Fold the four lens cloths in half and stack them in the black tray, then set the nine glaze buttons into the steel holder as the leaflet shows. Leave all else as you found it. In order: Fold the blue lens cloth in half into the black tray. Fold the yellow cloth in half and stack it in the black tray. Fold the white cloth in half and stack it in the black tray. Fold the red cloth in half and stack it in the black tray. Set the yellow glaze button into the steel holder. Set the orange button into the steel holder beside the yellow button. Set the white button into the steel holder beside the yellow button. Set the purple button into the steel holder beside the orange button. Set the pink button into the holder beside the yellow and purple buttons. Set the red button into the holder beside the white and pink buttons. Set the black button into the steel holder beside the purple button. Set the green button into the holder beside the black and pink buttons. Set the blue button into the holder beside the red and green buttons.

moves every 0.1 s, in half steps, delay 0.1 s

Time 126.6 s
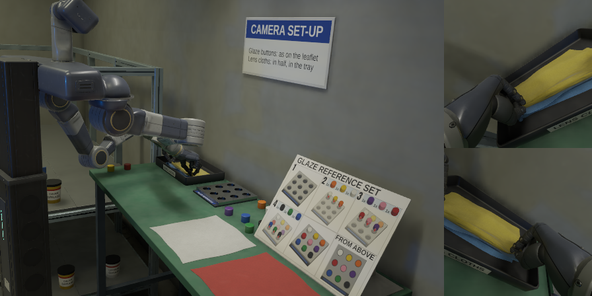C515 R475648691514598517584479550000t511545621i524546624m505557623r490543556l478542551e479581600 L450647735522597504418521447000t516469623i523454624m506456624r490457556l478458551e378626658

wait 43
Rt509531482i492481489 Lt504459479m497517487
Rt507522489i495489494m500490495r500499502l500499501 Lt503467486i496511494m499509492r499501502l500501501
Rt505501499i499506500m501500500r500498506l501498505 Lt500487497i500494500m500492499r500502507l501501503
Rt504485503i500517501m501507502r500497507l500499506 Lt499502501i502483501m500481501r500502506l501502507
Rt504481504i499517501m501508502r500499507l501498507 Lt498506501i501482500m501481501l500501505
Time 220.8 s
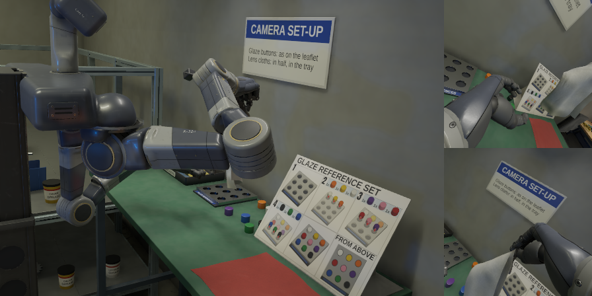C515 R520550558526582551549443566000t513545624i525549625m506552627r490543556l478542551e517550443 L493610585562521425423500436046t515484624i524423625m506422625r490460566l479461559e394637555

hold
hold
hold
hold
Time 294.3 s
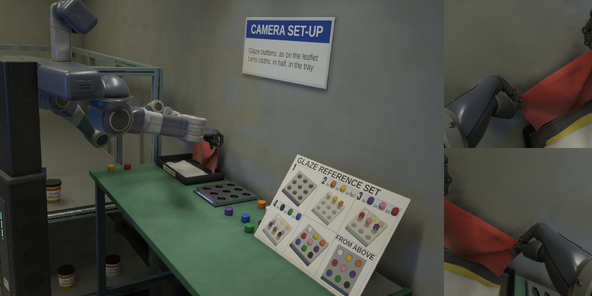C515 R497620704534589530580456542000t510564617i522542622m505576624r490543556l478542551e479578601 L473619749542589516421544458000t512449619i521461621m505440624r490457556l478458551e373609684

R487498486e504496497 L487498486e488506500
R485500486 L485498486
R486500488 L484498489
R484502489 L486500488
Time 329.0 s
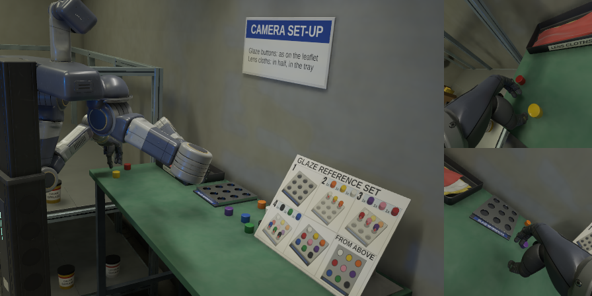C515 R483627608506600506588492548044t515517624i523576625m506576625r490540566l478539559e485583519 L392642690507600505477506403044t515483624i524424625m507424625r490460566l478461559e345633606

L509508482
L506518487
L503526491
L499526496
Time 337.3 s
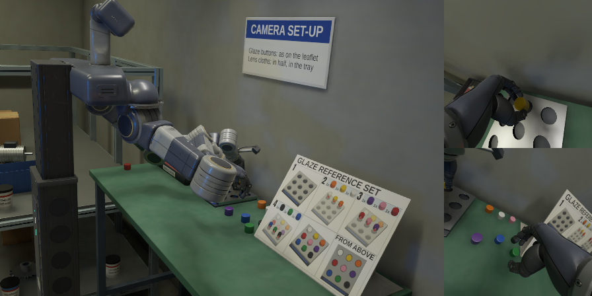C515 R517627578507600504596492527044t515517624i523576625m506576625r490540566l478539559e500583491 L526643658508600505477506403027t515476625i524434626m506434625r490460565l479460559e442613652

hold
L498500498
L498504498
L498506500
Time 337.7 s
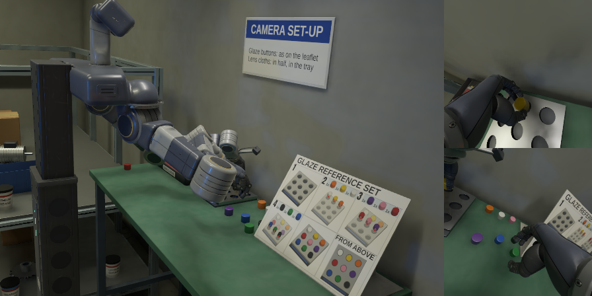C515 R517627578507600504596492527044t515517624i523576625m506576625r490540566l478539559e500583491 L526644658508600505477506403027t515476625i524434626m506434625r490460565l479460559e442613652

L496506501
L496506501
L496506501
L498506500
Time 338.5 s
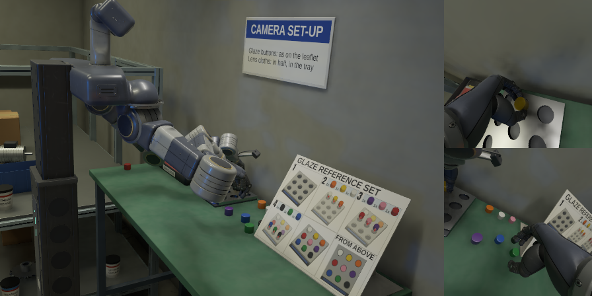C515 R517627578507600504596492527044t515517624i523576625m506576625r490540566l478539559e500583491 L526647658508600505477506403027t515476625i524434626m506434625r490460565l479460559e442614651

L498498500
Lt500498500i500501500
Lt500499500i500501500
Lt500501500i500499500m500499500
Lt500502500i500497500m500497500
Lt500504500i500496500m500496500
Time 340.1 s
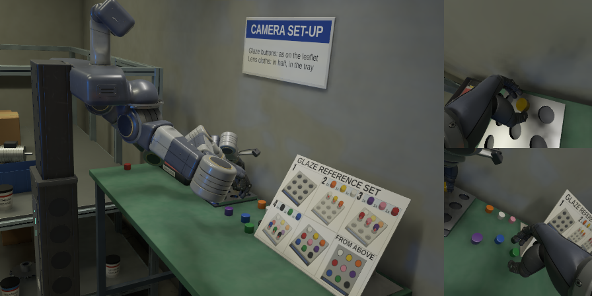C515 R517627578507600504596492527044t515517624i523576625m506576625r490540566l478539559e500583491 L526643658508600505477506403039t515480625i524426626m506426625r490460566l478461560e442613652

L467458510t500502500i500498500m500498500
L435464520
L408470529
L400478532e436536526
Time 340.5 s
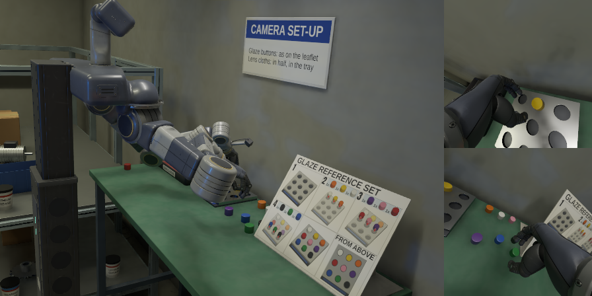C515 R518627578507600504596492527044t515517624i523576625m506576625r490540566l478539559e500583491 L514635662508600505477506403043t515482625i524424626m506424625r490460566l478461560e435618656

L403486536e433534522
L409492537
L414496540
R503500508500502500500 L418496541
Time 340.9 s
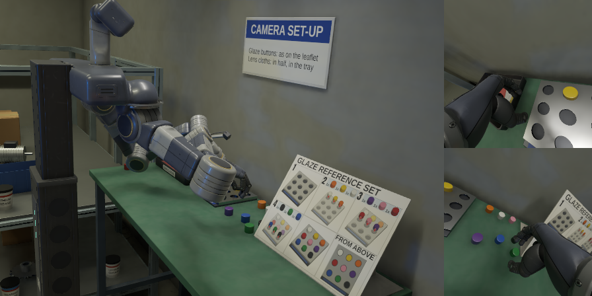C515 R517627578507600504596492527044t515517624i523576625m506576625r490540566l478539559e500583491 L494633670508600504477506403043t515482625i524424626m506424626r490460566l478461560e419626659

R509500519500506500500 L416496544
R518500531500510500500 L417496546
R526502542500512500500 L419498547
R531506549502514500500 L419498547
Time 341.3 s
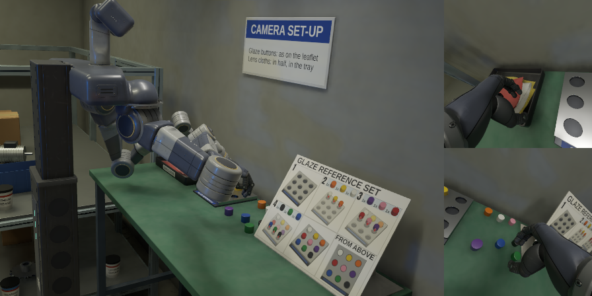C515 R522627585507600504597492521044t515517624i523576625m506576625r490540566l478539559e506585500 L476632680508600504477506403043t515482625i524424626m506424625r490460566l478461560e405632655

R532508551502514500500e534508565 L417496548e444516470
R532508551502514500500e531504568 L417496548
R532510551502516500500e526508566 L417498548
R531514549502516500500e520510565 L417498546
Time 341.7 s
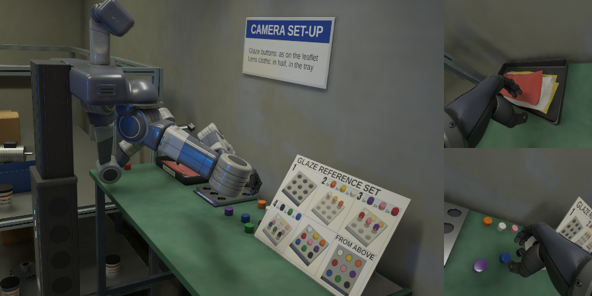C515 R529629596507600505599493510044t515517624i523576625m506576625r490540566l478539559e512587514 L459632690508600504477506403043t515482625i524424626m506424626r490460566l478461560e393635646

R531514549502516500500 L419498545
R531514549502514500500 L419498545
R531514549502514500500 L418498543
R531516549502516500500 L416498540
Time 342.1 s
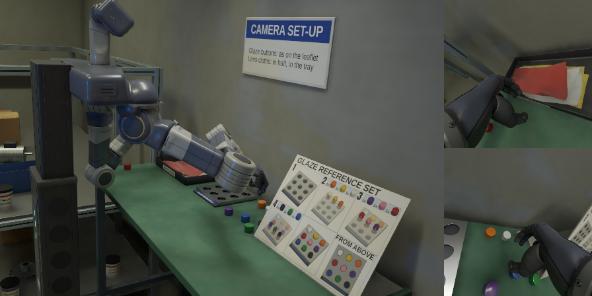C515 R537633607507600505600493498044t515517624i523576625m506576625r490540566l478539559e515590527 L441631700508600504477506403043t515482625i524424626m506424626r490460566l478461560e389637636

R531516549502518500500e508498566 L415500538
R532520551502518500500 L417504533
R532522553502518500500 L417508533
R529528546502518500500 L414514530500500502500
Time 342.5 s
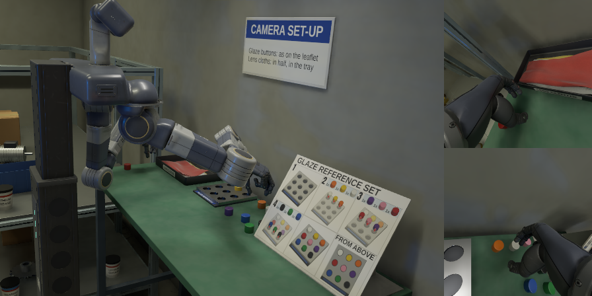C515 R544638619507600504599494485044t515517624i523576625m506576625r490540566l478539559e516590542 L423632708508600504477506403043t515482625i524424626m506424626r490460566l478461560e389637631

R523532537502516500500 L414518528
R514540522500510500500 L417522525
R508544511 L425522522
R505536503502500498500e495510507 L440518517
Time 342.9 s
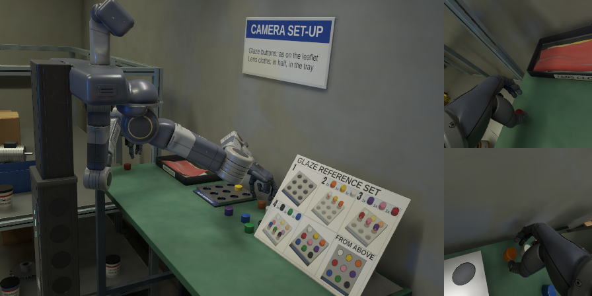C515 R548646624507600504597494477044t515517624i523576625m506576625r490540566l478539559e514593550 L405637714508600504477506403043t515482625i524424626m506424626r490460566l478461560e390637629

R500524500e498504502 L459510511
R499512496 L478504504
hold
hold
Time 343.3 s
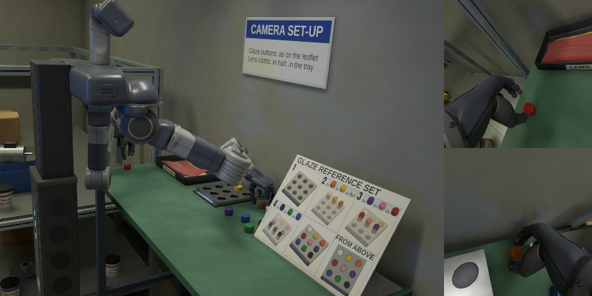C515 R548650625508600505597494477044t515517624i523576625m506576625r490540566l478539559e514594550 L400639716507600504477506403043t515482625i524424626m506424626r490460566l478461560e390637630

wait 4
L500500498
hold
hold
hold
R497498496t500502500i500499500m500499500
R497498494t500506500i500497500m500497499r500500498l501500499
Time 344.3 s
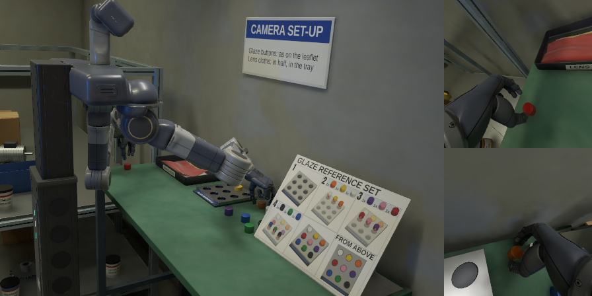C515 R548650624508600505597494477044t515517624i523576625m506576625r490540566l478539559e514594550 L400639716507600504477506403043t515482625i524424626m506424626r490460566l478461560e391637629

R497500494t500507500i500493500m500495500r499500500l501500500
R497500496t500504500i500495500m500495500
Rt500503500i500495500m500496500r500500501l500500501 L500498498
Rt500503500i500495500m500495500
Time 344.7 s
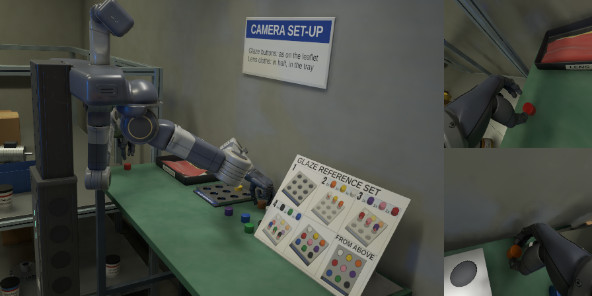C515 R548650624508600505597494477032t515523624i523570625m506571625r490540566l479539559e514594549 L400639716507600504477506403043t515482625i524424626m506424625r490460566l478461560e391637629

Rm500495500
Rt500504500m500497500
Rt500503499m500500499r500500499l500500499
Rt500505499i500498499m500500499r500500497l500500497
Rt500507499i500496499m500497499
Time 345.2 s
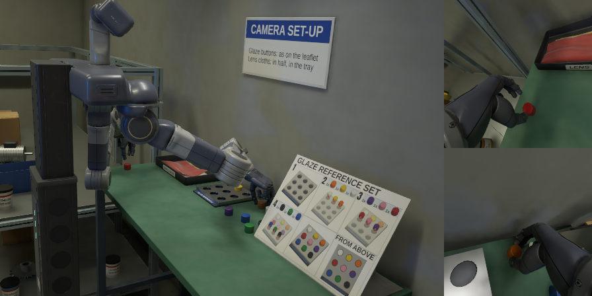C515 R548650624508600505597494477027t515525624i524567626m506567625r490540566l479539559e514594549 L400639716507600504477506403043t515482625i524424626m506424626r490460566l478461560e391637629

Rr500500497l501500497
Rt501506499r500500497l501501498
Ri499496499r500500497l501501498
R498496498r500500497l500501498
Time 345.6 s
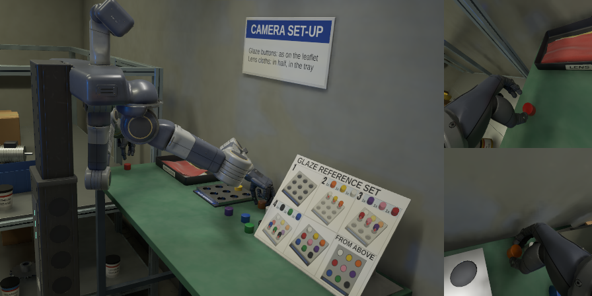C515 R548650624508600505597494477026t515526624i524567625m506567625r490540562l479540555e514594549 L400639716507600504477506403043t515482625i524424626m506424626r490460566l478461560e391637629

R498490498l500500498
R498482500r500501498l500501498
R495470505
R490462512
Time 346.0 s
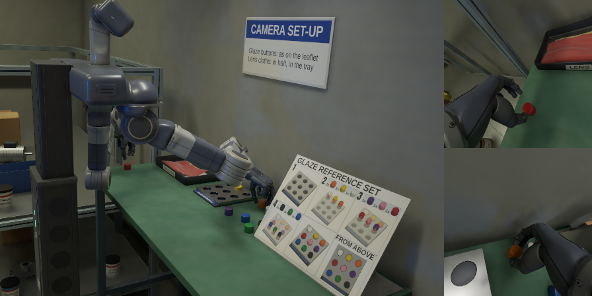C515 R547647624508600505597494477026t515526624i524567625m506567625r490541559l479541553e514593550 L400639716507600504477506403043t515482625i524424626m506424626r490460566l478461560e391637629

R484468523r499501499
R475480533
R471490542e494488546
R469496544
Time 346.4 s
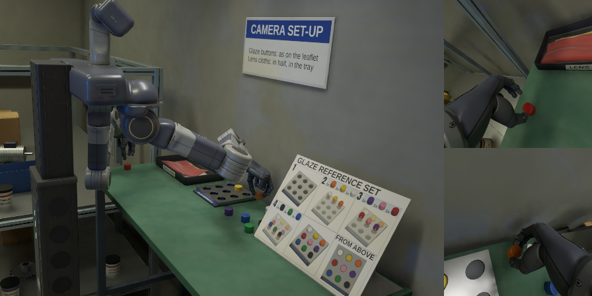C515 R543642630508600505597494477026t515526624i524567625m506567625r490542558l479541552e514591557 L400639716507600504477506403043t515482625i524424626m506424626r490460566l478461560e391637629

R470498546
R468500546
R471502540
R475504533
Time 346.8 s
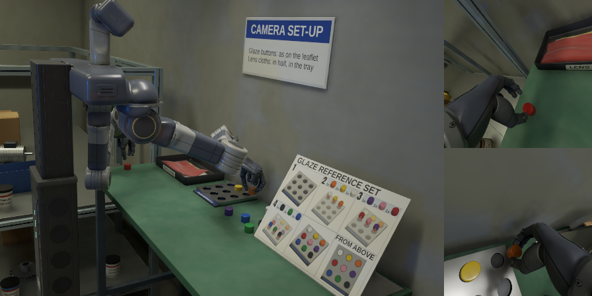C515 R537642641508600504597494477026t515526624i524567625m506567625r490542558l479541552e510590567 L400639716507600504477506403043t515482625i524424626m506424626r490460566l478461560e391637629

R482506524
R488508514
hold
hold
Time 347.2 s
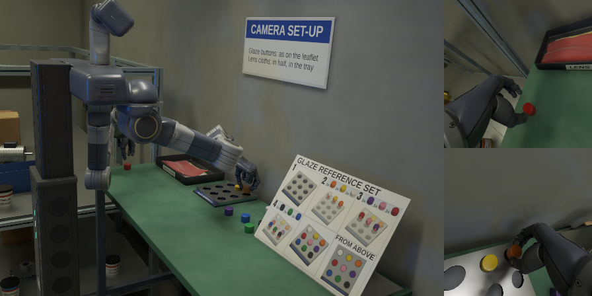C515 R534644646508600504597494477026t515526624i524567625m506567625r490542558l479541552e508591571 L400639716507600504477506403043t515482625i524424626m506424626r490460566l478461560e391637629

hold
hold
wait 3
R499502496
R499504496
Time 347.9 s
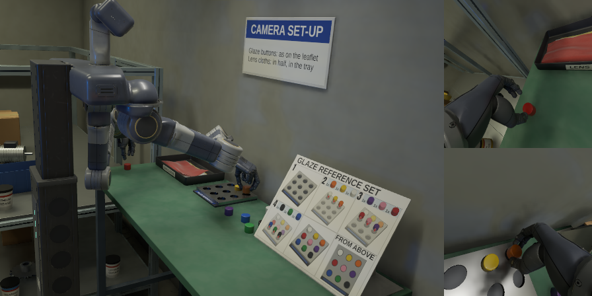C515 R534644646508600505597494477026t515526624i524567625m506567625r490542558l479541552e508591571 L400639716507600504477506403043t515482625i524424626m506424626r490460566l478461560e391637629

R498506498
R498506498
R500506498t502507498r500501499e500496502
R499504496
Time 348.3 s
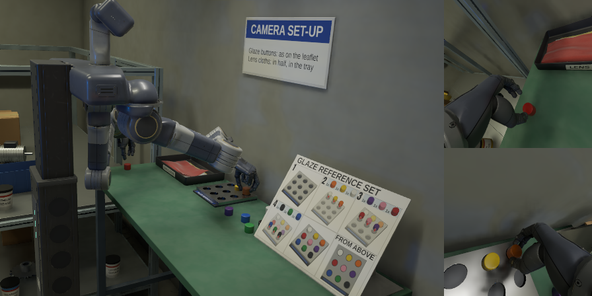C515 R533645646508600505597494477026t515526624i524567625m506567625r490542558l479541552e508591571 L400639716507600504477506403043t515482625i524424626m506424626r490460566l478461560e391637629

R499506496
R499508496
R500504498
hold
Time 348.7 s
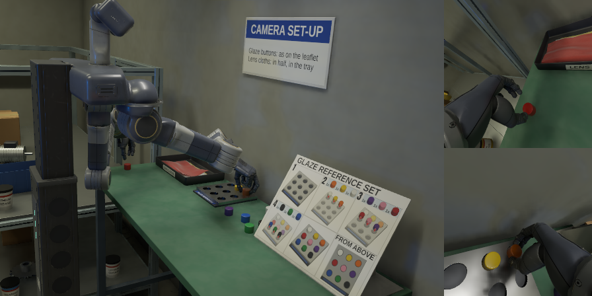C515 R534647645508600504597494477026t516526624i524567625m506567625r490543557l479541552e508591571 L400639716507600504477506403043t515482625i524424626m506424626r490460566l478461560e391637629

hold
Rt500507499i499495499m500498500
Rt500505499i499496499
Rt500502500i500499500m500499500
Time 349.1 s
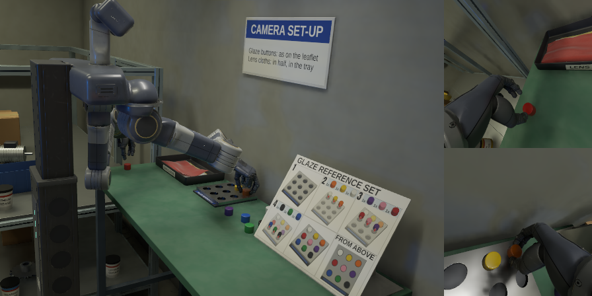C515 R534647646508600505597494477026t516526624i523567625m506567625r490543557l479541552e508592571 L400639716507600504477506403043t515482625i524424626m506424626r490460566l478461560e391637629

Rt500499500i500501500m500501500
Rt500498500i500502500m500502500
Rt500497500i500504500m500504500
Rt501496500i500504500m500504500
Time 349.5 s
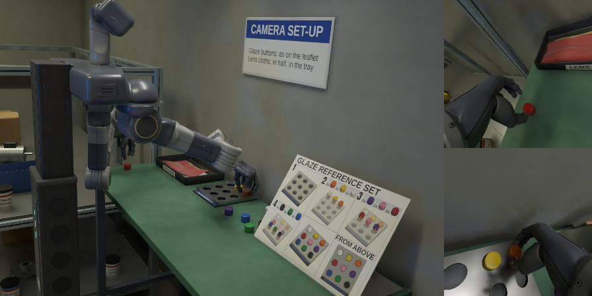C515 R534647646508600505597494477030t516523624i524569625m506569625r490543557l479541552e508591571 L400639716507600504477506403043t515482625i524424626m506424625r490460566l478461560e391637629

Rt500497500i500504500m500504500r500500502l500499502
Rm500503500r500498503l500498503
Rt499499500r500499503l500499502
Rl500500502
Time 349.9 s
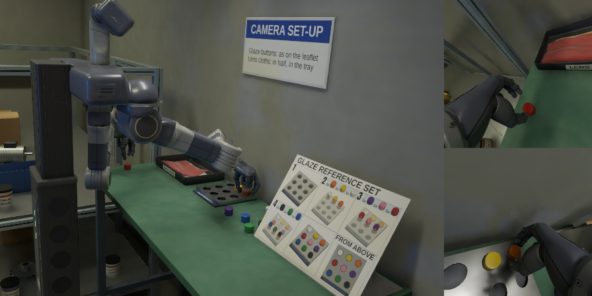C515 R534647646508600505597494477038t515520624i524573625m506573625r490541561l478540555e508591571 L400639716507600504477506403043t515482625i524424626m506424626r490460566l478461560e391637629

Rr500500502l500500502
hold
Rr500500502l501500502
Rr500500502
Rr500500502l500500502
R500498498t500499500i500501500m500501500r500500502
R500488498l500500501
R499478496t500498500i500502500m500502500r500499501
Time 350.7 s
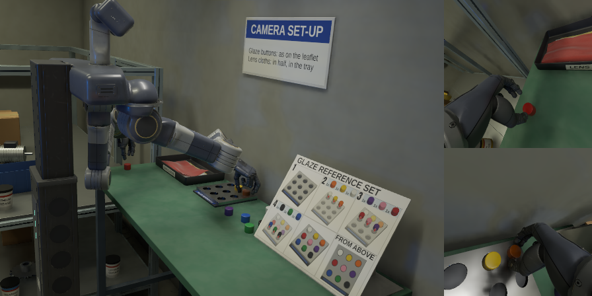C515 R534647646508600504597494477039t515520624i524574625m506574625r490541565l478540559e508591571 L400639716507600504477506403043t515482625i524424626m506424626r490460566l478461560e391637629

R506470487i500502500r500499501l501499501
R512468475t500498500i500502500m500502500
R521478460
R529490446e522498451
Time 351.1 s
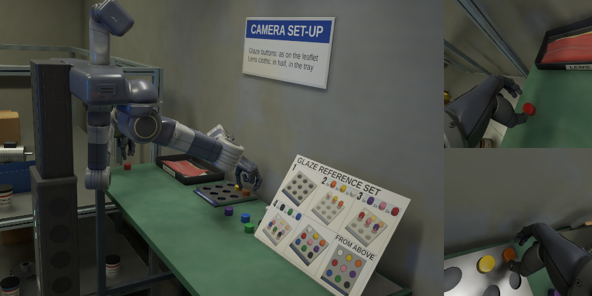C515 R536641642508600505597493477043t515518624i524576625m506576625r490540566l479539560e511590566 L400639716507600504477506403043t515482625i524424626m506424626r490460566l478461560e391637629

R532498441e521500445
R534500441e516502444
R534502439e512504445
R532504439
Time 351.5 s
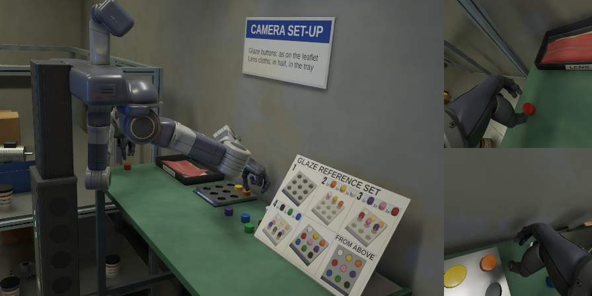C515 R543640630508600505597494477044t515518624i524576625m506576625r490540566l479539560e515590553 L400639716507600504477506403043t515482625i524424626m506424625r490460566l478461560e391637629

R532504441500500502500
R532504443
R529506448
R526512451e501500459
